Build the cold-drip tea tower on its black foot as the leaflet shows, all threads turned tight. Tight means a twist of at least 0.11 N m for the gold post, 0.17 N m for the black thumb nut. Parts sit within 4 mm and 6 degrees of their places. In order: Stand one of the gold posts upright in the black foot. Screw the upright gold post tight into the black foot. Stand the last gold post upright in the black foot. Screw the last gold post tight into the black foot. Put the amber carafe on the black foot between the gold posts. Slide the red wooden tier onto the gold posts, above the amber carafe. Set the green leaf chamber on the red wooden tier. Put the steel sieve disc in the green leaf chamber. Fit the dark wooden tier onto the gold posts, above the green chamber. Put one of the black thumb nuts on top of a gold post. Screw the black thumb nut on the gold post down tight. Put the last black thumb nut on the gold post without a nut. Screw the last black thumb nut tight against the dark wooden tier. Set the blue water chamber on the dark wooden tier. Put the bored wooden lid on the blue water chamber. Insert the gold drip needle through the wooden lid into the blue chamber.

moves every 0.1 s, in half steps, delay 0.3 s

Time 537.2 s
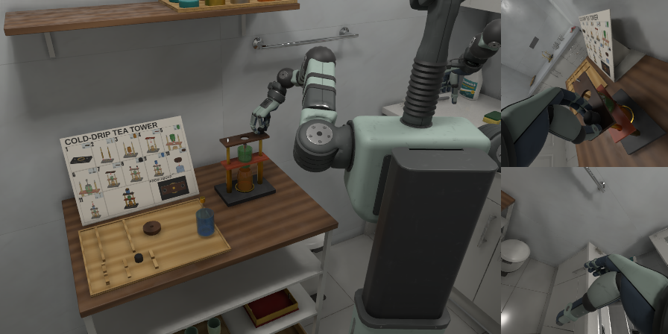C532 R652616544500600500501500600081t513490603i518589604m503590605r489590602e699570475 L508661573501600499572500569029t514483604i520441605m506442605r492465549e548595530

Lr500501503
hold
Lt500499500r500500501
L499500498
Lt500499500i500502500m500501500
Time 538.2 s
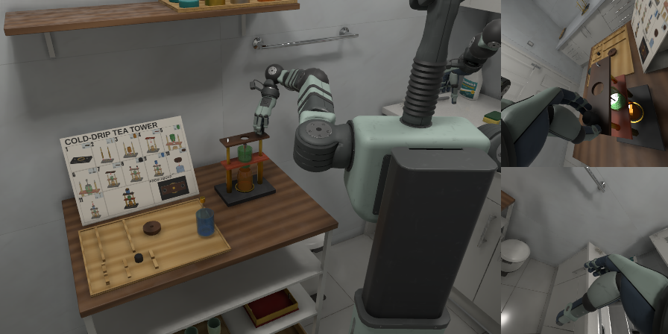C532 R652616545500600500501500600081t513490603i518589604m503590605r489590602e699570475 L508661574501600500535500594027t513481604i520442605m506441605r492466555e545604532

L499498498500514500500t500490497i499506498m500503498r500500499
L499500498499548498500t501484495i498510497m499506497r500500497e513458487
L496500496499584498500t501482494i498511496m499508497
L497498495500608500500t502482494i498511496m500508497
L497498495500614500500r500500498
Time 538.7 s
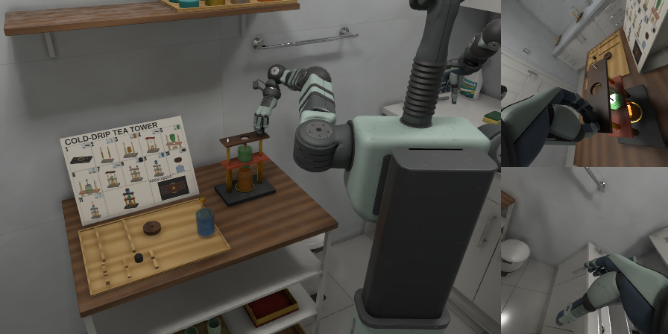C532 R652616545500600500501500600081t513490603i518589604m503590605r489590602e699570475 L508661574501600499547500588018t513476604i520445605m506446605r492466555e548599531

L498498496500614500500i499511497r500500498
L498498496499614498500r500500498
L499498498499614498500
L499498498499612498500r500500498
L498498496498612501500
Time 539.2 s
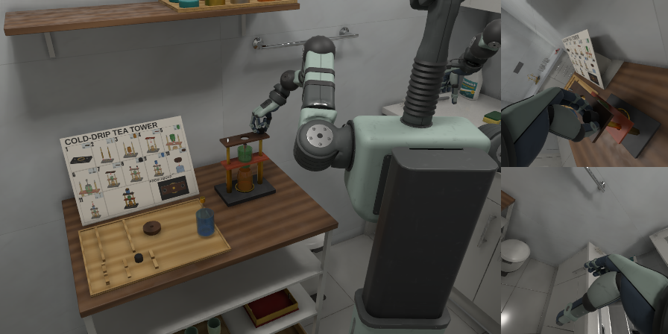C532 R652616545500600500501500600081t513490603i518589604m503590605r489590602e699570475 L509661573500600499599500511017t513476604i520446605m505446605r492466551e543572519

L498500496498612501500
L498500496499614498500t500483495r500499498
L496498497498612496500
L496498497497612499500
L496498497497614499500
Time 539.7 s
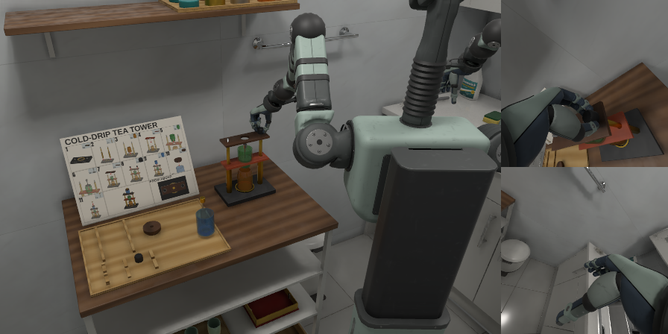C532 R652616545500600500501500600081t513490603i518589604m503590605r489590602e699570475 L509661573499600498569499428017t514475604i521446606m506446605r492466549e533561509

L498498496497614499500m499509497r500499499
L499498498497614499500
L499498498498616501500
L499498498500614500500
L499498498499616498500
